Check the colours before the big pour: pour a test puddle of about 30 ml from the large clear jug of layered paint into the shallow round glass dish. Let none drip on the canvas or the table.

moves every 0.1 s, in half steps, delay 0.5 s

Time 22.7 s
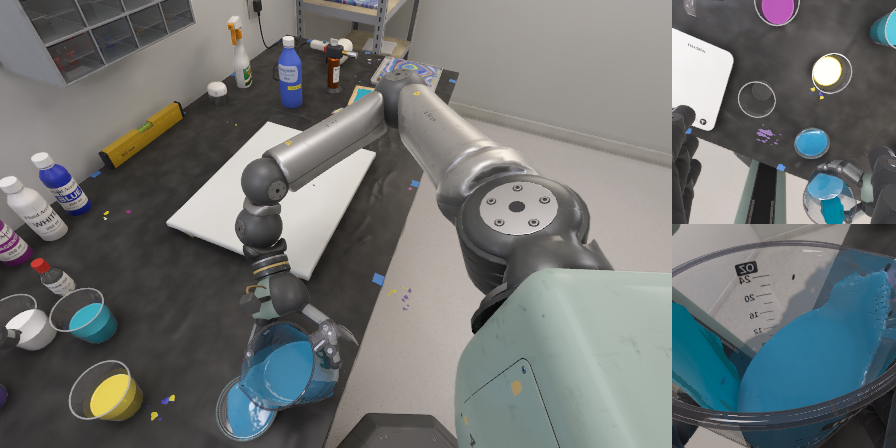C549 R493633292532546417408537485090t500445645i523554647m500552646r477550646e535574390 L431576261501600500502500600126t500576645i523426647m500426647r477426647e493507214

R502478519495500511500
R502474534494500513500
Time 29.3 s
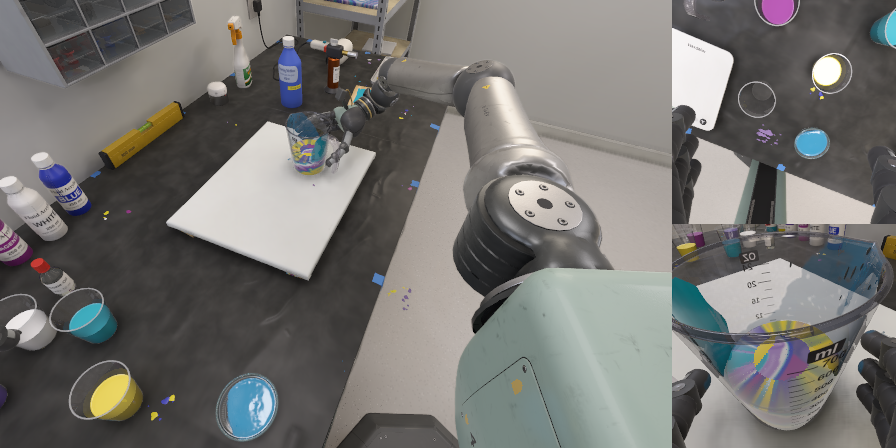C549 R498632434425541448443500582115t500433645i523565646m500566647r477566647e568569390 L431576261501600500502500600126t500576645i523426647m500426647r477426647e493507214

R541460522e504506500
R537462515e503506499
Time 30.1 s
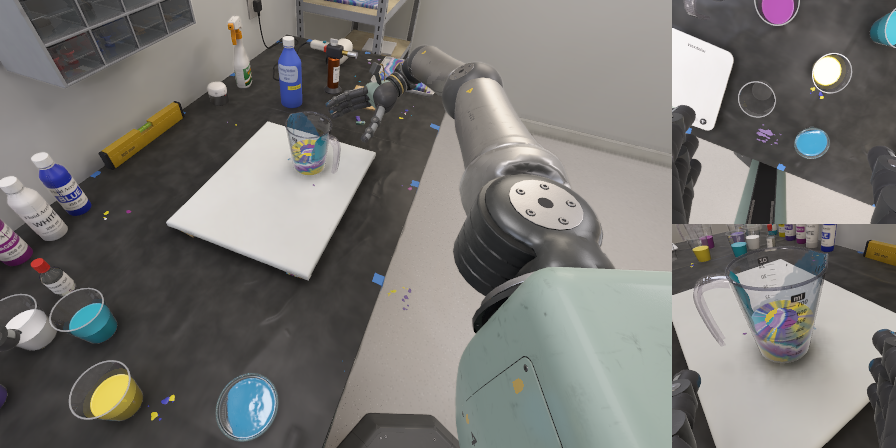C549 R516621447425541448443500582126t500424645i523574647m500574647r477574646e564571391 L431576261501600500502500600126t500576645i523426647m500426647r477426647e493507213

hold
hold
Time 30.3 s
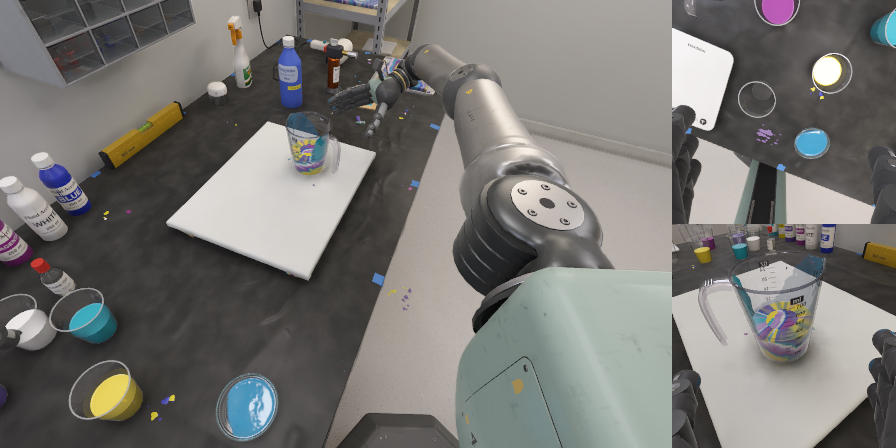C549 R516621447425541448443500582126t500424645i523574647m500574647r477574646e565571391 L431576261501600500502500600126t500576645i523426647m500426647r477426647e493507213

hold
hold
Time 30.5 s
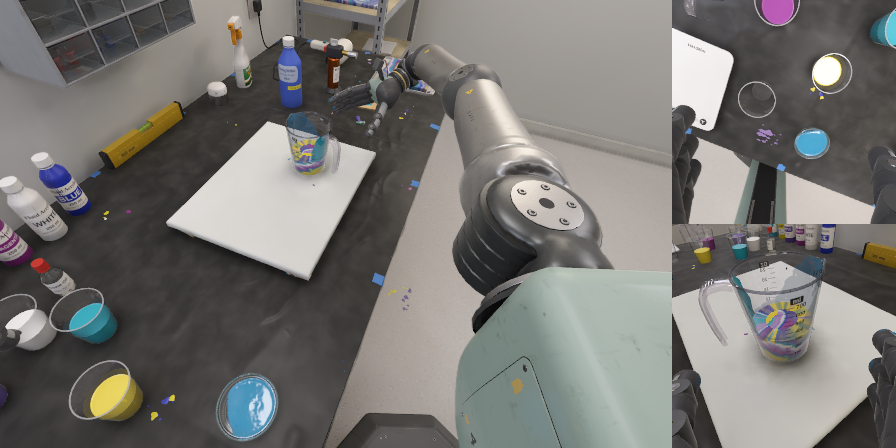C549 R516621447425541448443500582126t500424645i523574647m500574647r477574646e564571391 L431576261501600500502500600126t500576645i523426647m500426647r477426647e493507214

hold
hold
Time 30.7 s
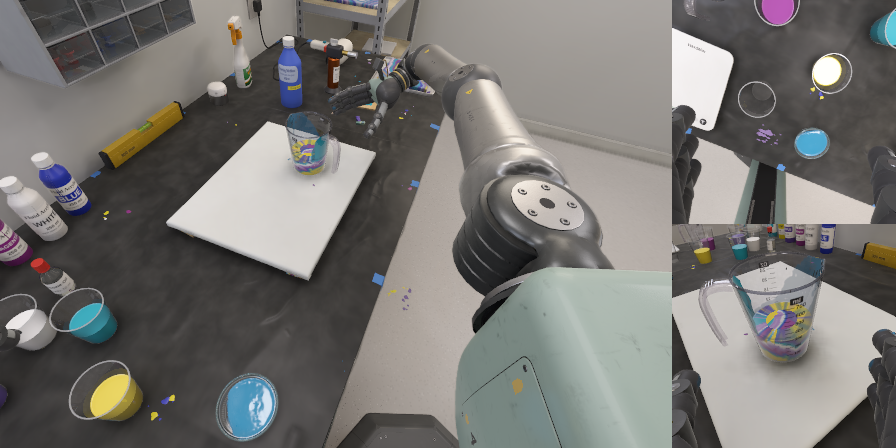C549 R516621447425541448443500582126t500424645i523574647m500574647r477574646e564571391 L431576261501600500502500600126t500576645i523426647m500426647r477426647e493507214

hold
hold
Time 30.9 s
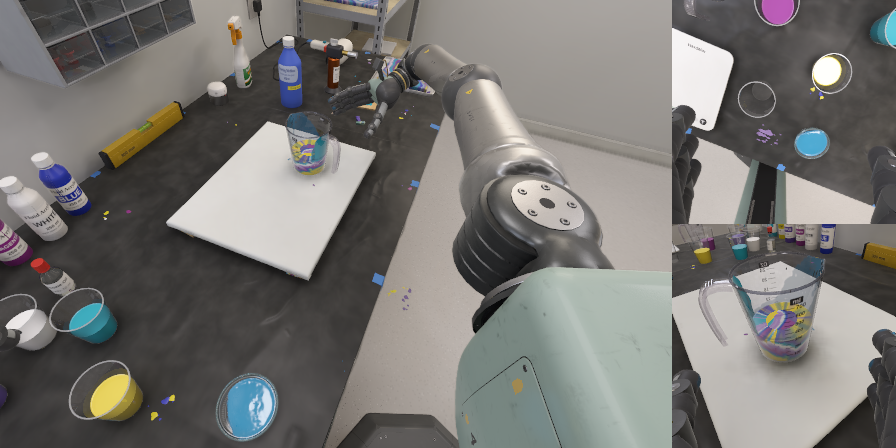C549 R516621447425541448443500582126t500424645i523574647m500574647r477574646e564571391 L431576261501600500502500600126t500576645i523426647m500426647r477426647e493507214

hold
hold
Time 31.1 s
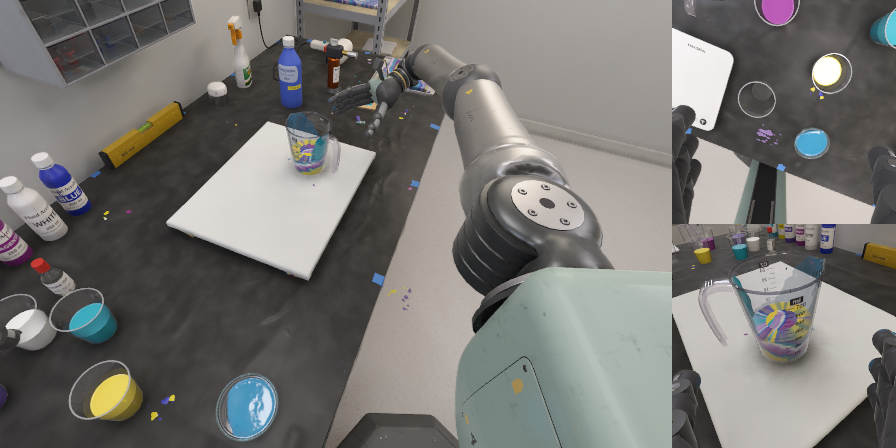C549 R516621447425541448443500582126t500424645i523574647m500574647r477574646e564571391 L431576261501600500502500600126t500576645i523426647m500426647r477426647e493507214

hold
hold
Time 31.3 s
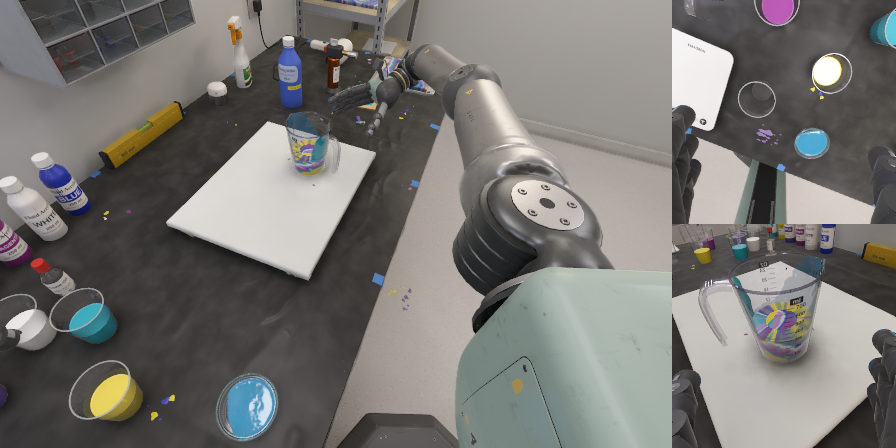C549 R516621447425541448443500582126t500424645i523574647m500574647r477574646e564571391 L431576261501600500502500600126t500576645i523426647m500426647r477426647e493507214

hold
hold
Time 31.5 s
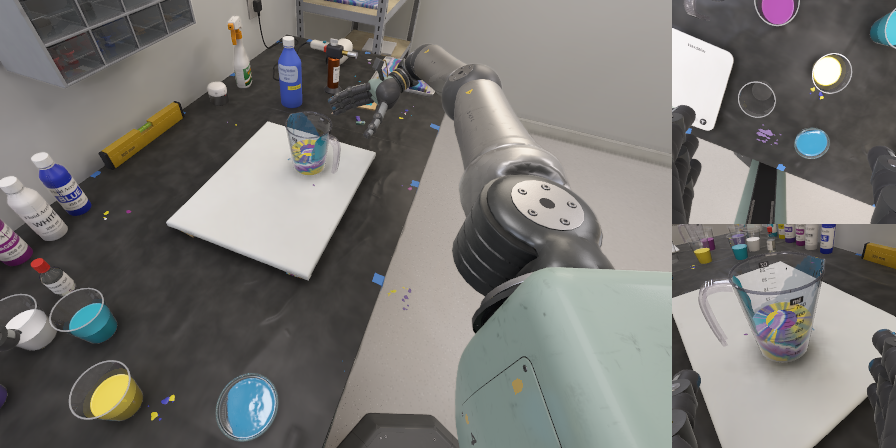C549 R516621447425541448443500582126t500424645i523574647m500574647r477574646e564571391 L431576261501600500502500600126t500576645i523426647m500426647r477426647e493507214

hold
hold
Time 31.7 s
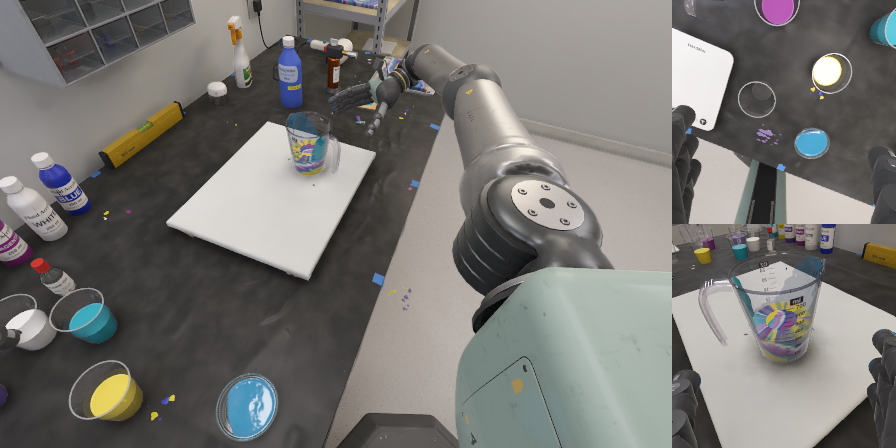C549 R516621447425541448443500582126t500424645i523574647m500574647r477574646e564571391 L431576261501600500502500600126t500576645i523426647m500426647r477426647e493507214

hold
hold
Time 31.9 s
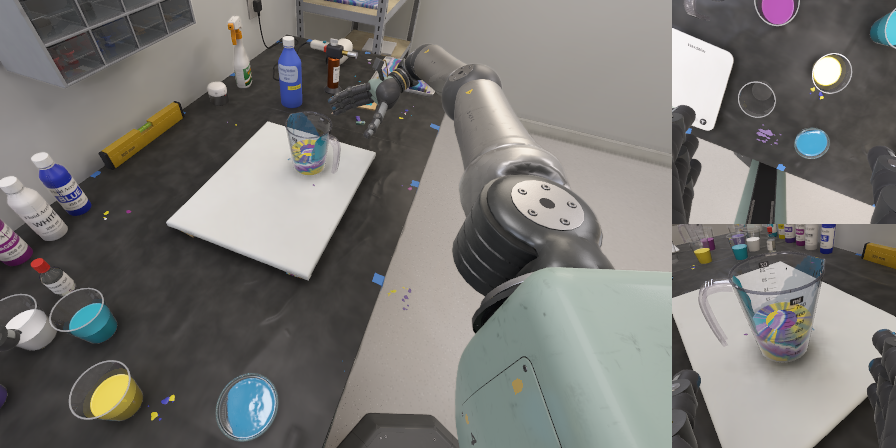C549 R516621447425541448443500582126t500424645i523574647m500574647r477574646e564571391 L431576261501600500502500600126t500576645i523426647m500426647r477426647e493507214

hold
hold
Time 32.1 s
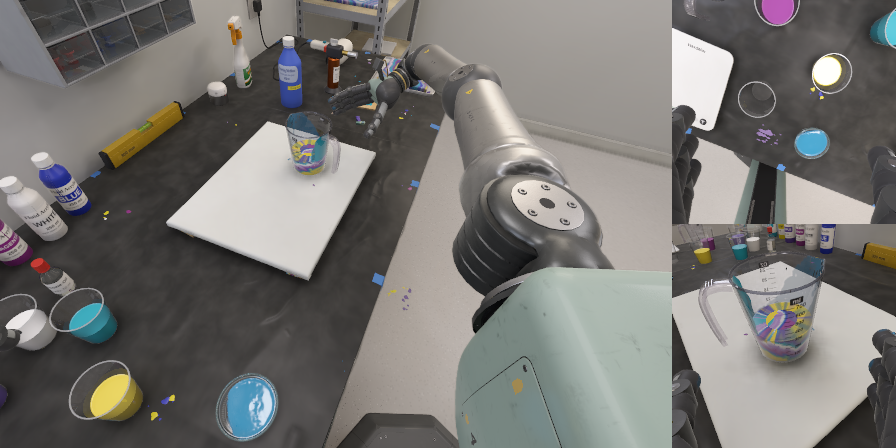C549 R516621447425541448443500582126t500424645i523574647m500574647r477574646e564571391 L431576261501600500502500600126t500576645i523426647m500426647r477426647e493507214

done
